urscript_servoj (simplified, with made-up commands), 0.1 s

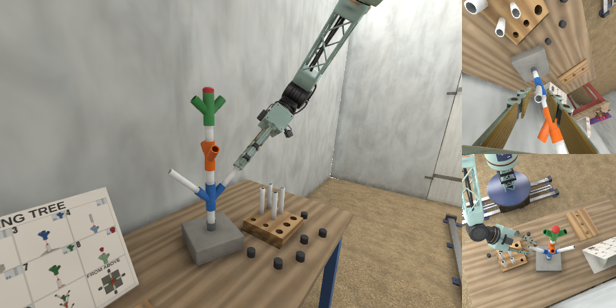R joints 20 59 83 59 55 -102, 967 -85 298, 26 65 -71, -68 65 35, 44. Torso joints 157. Camera 511 494 534, 63 -73 -27, -75 -66 1
servoj([0.3464, 1.0265, 1.4558, 1.0362, 0.9580, -1.7765])
rq_move(191)
set_torso([0.157])

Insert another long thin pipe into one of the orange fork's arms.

servoj([0.3501, 1.0208, 1.4583, 1.0325, 0.9613, -1.7749])
